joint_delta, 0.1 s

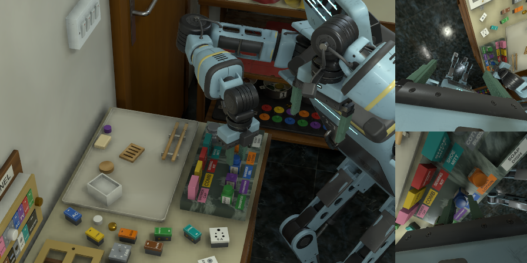R joints 131 41 -95 130 -84 86 -7, 381 -139 82, 0 0 -100, -100 -10 0, 32. L joints 170 32 -88 88 133 -115 80, 399 159 434, 0 -1 -100, 22 -98 1, 110. Torso joints 336. Base. Camera 1148 894 1255, -40 -65 -64, -86 50 3

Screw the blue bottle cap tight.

R492501508500498506230500 B500500500
